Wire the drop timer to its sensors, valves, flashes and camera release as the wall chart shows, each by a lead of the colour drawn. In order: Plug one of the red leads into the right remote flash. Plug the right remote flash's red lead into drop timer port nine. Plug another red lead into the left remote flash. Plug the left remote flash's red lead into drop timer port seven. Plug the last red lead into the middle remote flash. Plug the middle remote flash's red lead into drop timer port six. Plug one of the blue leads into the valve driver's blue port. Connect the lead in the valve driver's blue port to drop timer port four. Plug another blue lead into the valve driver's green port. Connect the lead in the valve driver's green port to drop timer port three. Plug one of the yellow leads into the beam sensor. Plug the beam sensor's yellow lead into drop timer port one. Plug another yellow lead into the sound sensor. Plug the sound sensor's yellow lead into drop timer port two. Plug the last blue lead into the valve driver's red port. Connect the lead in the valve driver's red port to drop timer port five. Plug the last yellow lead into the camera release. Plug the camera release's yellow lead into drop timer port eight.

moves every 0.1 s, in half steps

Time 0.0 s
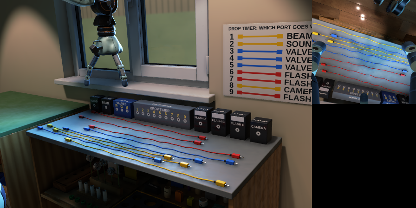C516 R460556513500600500435500576142t500418647i571541647m429541647e387469473

hold
B502498503
B506492510
B512484520
B519477530
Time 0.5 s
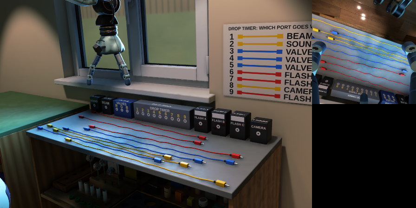C516 R463556516501600500432501574142t500418647i571541647m429541647e391469473

B523472536
B525469539
B525469540
B523472537
B520476531
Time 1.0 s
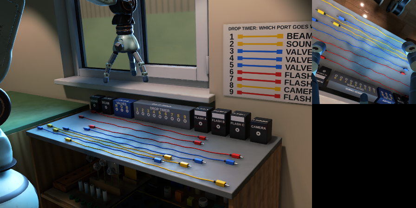C516 R475556526500600500423500563142t500418647i571541647m429541647e408469474

B515481524
B508489514
hold
hold
hold
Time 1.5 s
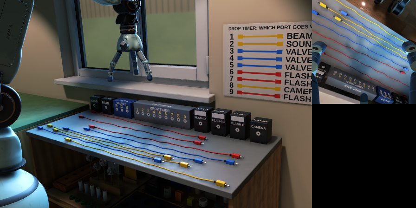C516 R477556529500600500420500561142t500418647i571541647m429541647e414469474

hold
hold
hold
hold
R500496500
R500484500e500486500
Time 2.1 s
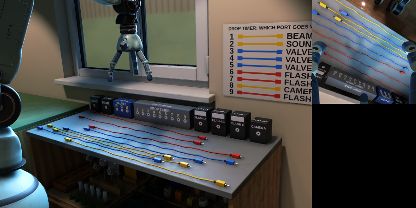C516 R477556529500600500420500561142t500418647i571541647m429541647e414469474

R500470500e500470500
R501464502e500460500
R501468502e501464502
R500482500e501476502
hold
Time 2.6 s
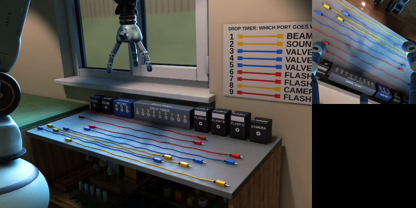C516 R477548529500600500420500561142t500418647i571541647m429541647e415460474

R499500498
hold
hold
Rt500501500i499500500m501500500
R503502501503504501500t500512500i490494500m510494500
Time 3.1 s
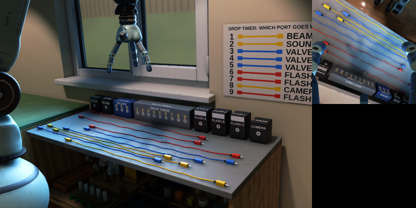C516 R477548529500600500421500561142t500419647i570540647m430540647e414460474

R506504501504510500500
R509506499509518499500t500510499i491495499m509495499
R510510501512524500500t500507499i491495499m509495499
R513512501514530500500t500506500i490495500m510495500
R516512502514534500500t500505500i490494500m510494500
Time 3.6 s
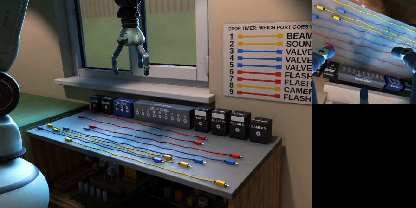C516 R480550530502599510435493576109t500435647i553531647m447531647e414460473

R514512500517536501500t500506500i489494500m511494500
R514510500517534501500t500507500i490494500m510494500
R516510499516534502500t500508500i490494500m510494500
R517510501516536502500t500509500i490494500m510494500
R516512502516536502500t500509500i490494500m510494500
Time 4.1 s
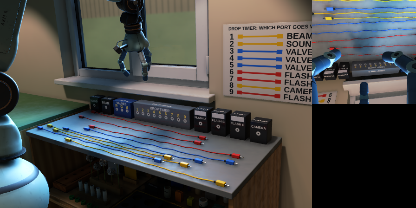C516 R484553530506597524464480591078t500447646i538522647m462522647e414459471

R514510500516536502500t500509500i490494500m510494500
R514510500516536502500t500511500i490494500m510494500
R514510500516536502500t500512500i490494500m510494500
R514510500516536502500t500512500i489494500m511494500
R513512501516536502500t500512500i490494500m510494500
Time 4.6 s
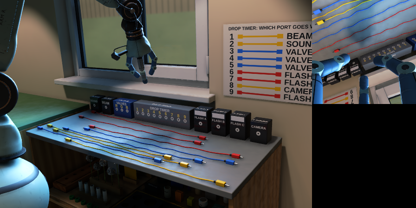C516 R488556531514593534497466594043t500464647i523513647m477513647e413459470

R514510503514536503500t500512500i495497500m505497500
R514510500514534503500t500512500i496498500m504498500
R514510500515534505500t500502499i495497498m505497498
R514510500515536505500t500508496i486492493m514492493
R516512502514536503500t500503499i497498498m503498498
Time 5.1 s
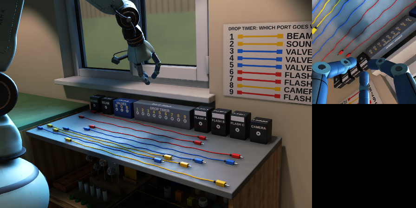C516 R493559531523589540528454584016t500478644i511506643m489506643e413459469

R516512502514536503500t500510497i492496496m508496496
R516512502517536504500t500513496i489493494m511493494
R516514502515536505500t500499503i507504504m493504504
R516514502515536505500t500494504
R517514504515536505500
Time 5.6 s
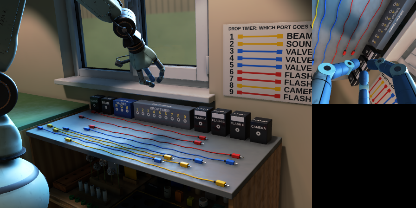C516 R497563532534584543556445563020t500481646i515508646m485508646e414459470

R517514504514534503500
R517514504514534503500
R515516505515536505500
R515518505515536505500
R518518505515536505500
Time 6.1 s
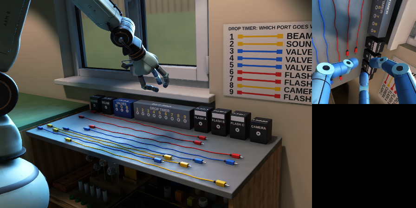C516 R502567533545580541574441533025t500479647i518510647m482510647e417461473

R519518504515536505500
R518520505514536503500
R519522507514536503500
R520522509514536503500
R520524509514536503500
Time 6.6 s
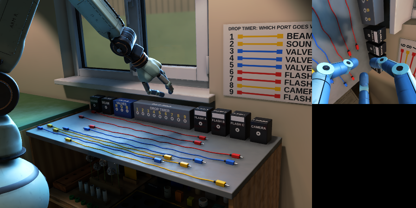C516 R508573534555576534582442499025t500479647i518510647m482510647e422464477

R520526509514536503500
R520528509514536503500
R520530509513536501500
R521532510513536501500
R522534512513536501500
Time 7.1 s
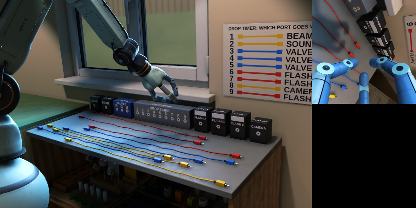C516 R514581536563574523576446464025t500479647i518510647m482510647e428469485

R522536512512536500500
R524540511511538498500
R523542514512538497500
R524544515512536497500
R524546515514536496500
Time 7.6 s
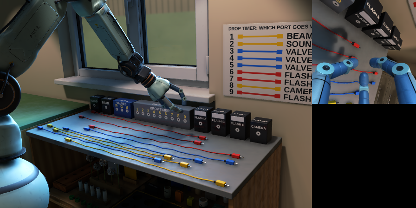C516 R520592539570571508558451435025t500479647i518510647m482510647e435479495

R526548514513536494500
R524550515513536494500
R525552517513536494500
R525552517512536492500
R522550516512532492500
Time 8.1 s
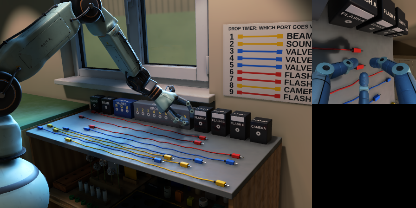C516 R527606543574567492529458414025t500479647i518510647m482510647e443495507

R519544514512526492500
R515534509509520492500
R512524507506512494500
R505512504503506498500
hold
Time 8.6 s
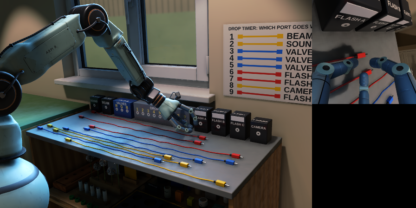C516 R531613544575564485515462409025t500479647i518510647m482510647e446506512

hold
R512502500
R525510498
R538522497
R541530497
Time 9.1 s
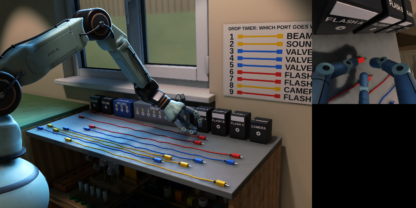C516 R537616544575565485515462409025t500479647i518510647m482510647e448509512

R534532497500498500500
R522530498
R512522497
R506514498
R503508501
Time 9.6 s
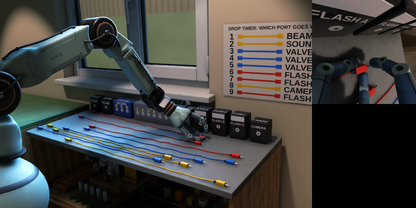C516 R541622543575565486515462409025t500480646i518510647m482510647e452516513

hold
hold
Rt500505501i495497500m505497500
Rt500509501
Rt500505500
Rt500500499i495497499m501499499
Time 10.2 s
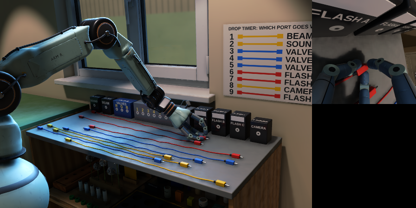C516 R541622543575565486516462409015t500486647i513507647m486510648e452517513

Rt500505497i495497497m507495496
Rt500512494i487493492m515490491
Rt500518491i482489487m521486486
Rt500513494i490494493m514488491
Ri495497497m514487490
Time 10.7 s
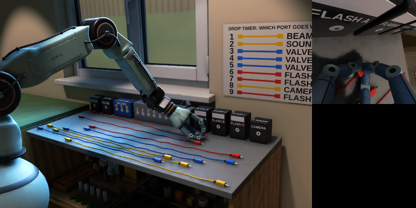C516 R541622543575565486516462409005t500489646i504502641m489510646e452517513

Rm514486490
Ri495497497m515485489
Rt500513493i494497497
Rm515484489
R500498500i493497496m516483488
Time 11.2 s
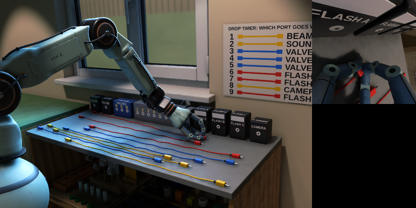C516 R541622543575564486516462409004t500489646i504502642m489509646e452517513

R501484497t500514493
R501468494499498498500t500514492m516483487
R509460487499488498500t500515492i493497496m516482487
R515460479499476498500
R519466474501468497500
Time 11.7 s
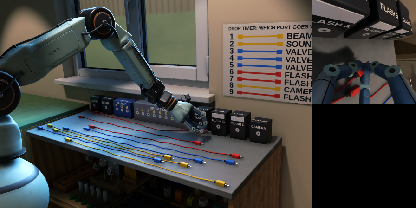C516 R543613540577563495526461412004t500489646i503502642m488509646e452509509

R520474473500462496500t500516491i492496495m518481485
R522484474500462496500
R523486473501460497500i492497495m518480485
R526488474502460496500m517480485
R525490472502460496500i493497496
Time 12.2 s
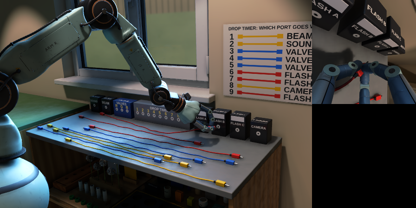C516 R549609534576560523554460426004t500488646i503502641m488508646e456501497

R526492474502462496500
R529494474502460496500
R531498475502460496500
R533500477502460496500t499515492i494498497m516480486
R533502481504460495500
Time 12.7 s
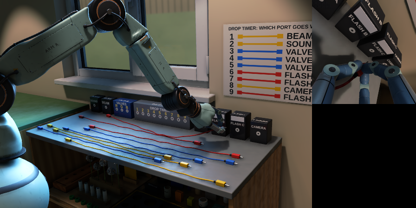C516 R557608528565557550575459449004t500488646i503502642m488508646e465502485

R532506484505460497500
R536512489503464498500t499515491i495499497
R536516493503468498500t499515492i496500498m516481486
R530518502502478499500i497500498
R523518509t499515492
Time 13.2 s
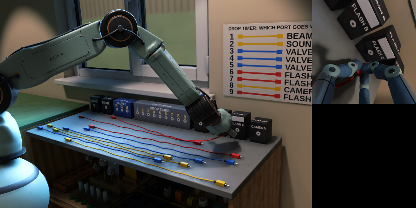C516 R565612526550555567586458470004t500488646i503502641m488508646e474513476

R513512509t499515492i497500499
R505504504502498499500t499516491m516480486
hold
hold
hold
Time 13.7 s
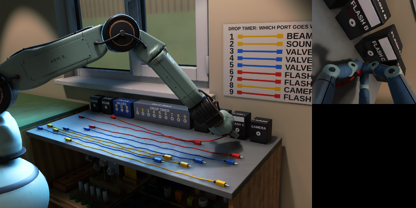C516 R566613527550555567586458470004t500488646i503502642m488508646e475516476

R507502507501486497500t499518489i496499498m519478483
R513504513502474496500t499519489m520478482
R517506515502474499500t499519489m519478483
R514506515502480499500t499518490m518478483
Rt499518490
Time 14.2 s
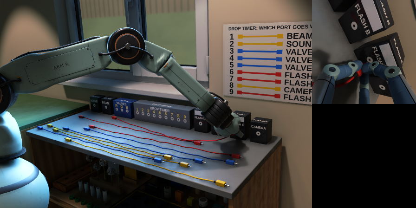C516 R569614531538553576589457486004t500488646i503502642m488508646e478525473

Rt499518490
R500498500t499518489
R500500500500498500500t499518489i497499498
Rt499518490
Rt499518490i497499499
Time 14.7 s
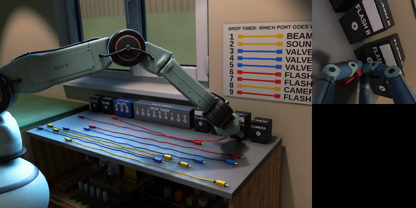C516 R569614531537553576589457487004t500488646i503502641m488508646e479526473

R501500502t499518490
R502500503501502502500t498518490
R506500506501504502500t498518490
R507500507t498518489i498500499
R507500507t498518489
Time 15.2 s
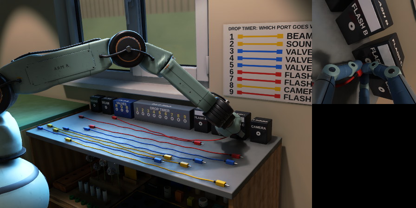C516 R570614532538553576589458485004t500488646i503502642m488508646e479527474

R505502508t498518489
R508500512t498518490m519478483
R510500512t498518490
R511500514t498518490i499500500
R512500516t498518490m519479483
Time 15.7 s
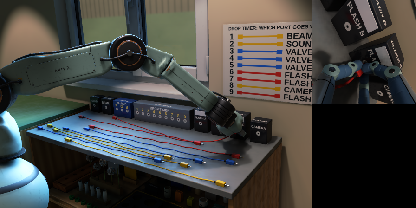C516 R572614534538553576589458485004t500488646i503502642m487507646e479530474

R511500517t498518490
R512502519t498518489
R512502519t498519489
Rt498519489i499499499
Rt500518490i489493491m522489486
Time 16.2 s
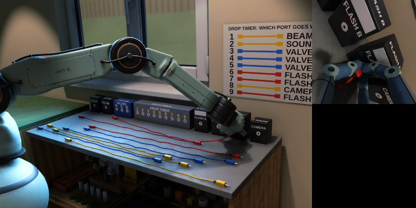C516 R573614535538553576590458485004t500487646i503502642m487506646e479532475

hold
hold
R503500505t500509496i495497497m511493494
R500502500500502500500t500499500i500500501m500499500
R499502498500504500500t500498500i502501501m498500500
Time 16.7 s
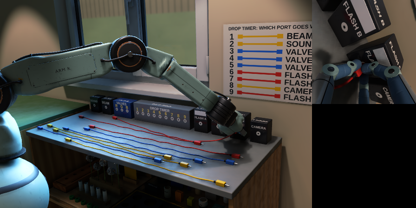C516 R573614535538553575589458484006t500485647i502501642m487507646e479531475

R497504495497506499500t500498500i503502501m498501500
R491504487497512499500i503502500
R484504479497518502500i507504505
R480502477497520502500t500506497i499499500m506497497
R481504479497518502500t500510496i494496498m510494495
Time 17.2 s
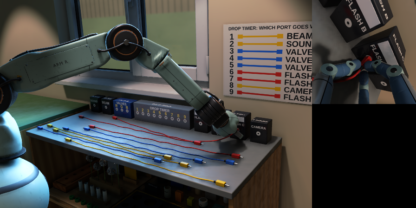C516 R570615531548555568587458473007t500487645i507504644m488507645e477523476

R489504486497510502500t500509496i492495495m511494495
Rt500501500i498499499m502499500
R503500501t500501500i497499499m502499500
R505498504t500502499i496498498m503498499
R505496508t500504498i494497497m504497498
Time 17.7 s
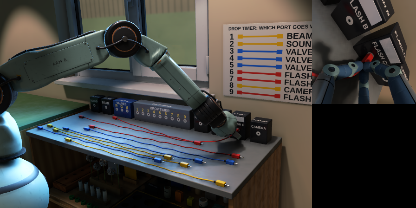C516 R569615530549557566586459471001t500490644i505503644m492504644e476521477

R509494513t500505498i493496496m505497497
R511494517t500502500i498499499m501500500
R512494519
R512496519502500499500
R510500515m504500498
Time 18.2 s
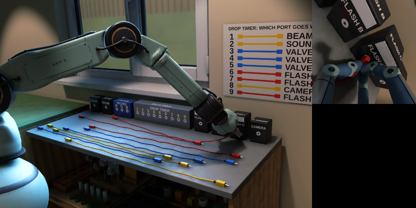C516 R570614531549557566586459471000t500488645i501500641m490504645e476521478

hold
hold
R504500507t500503499i503503503m503500499
R501500502t500498500i509506505m499503501
R498502501t500493501i514509506m494505502
R497498499t500492501i516510506m493505502
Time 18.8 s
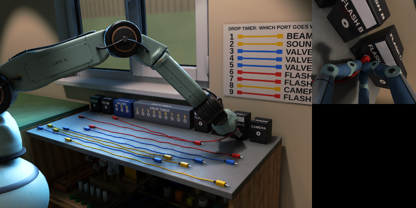C516 R570614531549556566586459471008t500486646i507504644m488507645e476521478

R491488494t500493501
R479476490
R457468497498494501500t500499500i502501500
R436460508498488501500
R420464523498484501500
